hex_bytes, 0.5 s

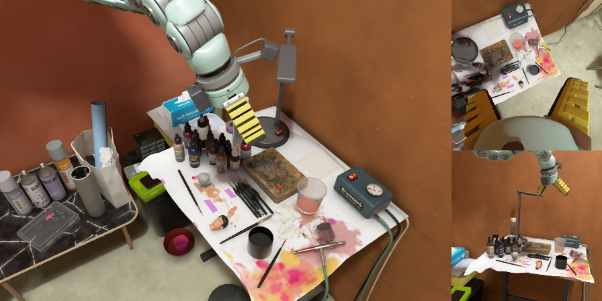R 33 362 453, 41 91 4, 29 -9 -95, 87. Camera 1406, 0 69 72, 100 0 0

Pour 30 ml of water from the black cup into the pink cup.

8E89A6847705834C0B009
